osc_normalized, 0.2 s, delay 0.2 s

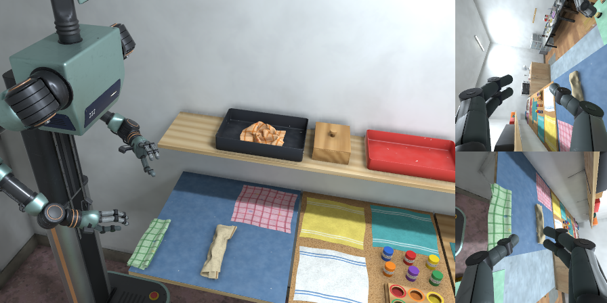R 173 -105 961, 68 54 -50, 59 0 81, 39, tips 0 -29 146, 12 28 147, -12 27 147. L 232 77 1100, 72 -69 -11, -15 0 -99, 59, tips 0 39 146, 12 -38 147, -12 -37 146. Base. Camera 754 -1015 1975, -18 80 -56, 97 23 2

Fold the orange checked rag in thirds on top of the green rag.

[0.000, 0.000, 0.000, 0.000, 0.000, 0.000, 0.38, 0.000, 0.000, 0.000, 0.000, 0.000, 0.000, 0.000, 0.000, 0.000, 0.187, 0.042, 0.155, 0.007, -0.044, 0.050, 0.05, 0.000, 0.000, 0.000, 0.000, 0.000, 0.000, 0.000, 0.000, 0.000, 0.000, 0.000, 0.000]
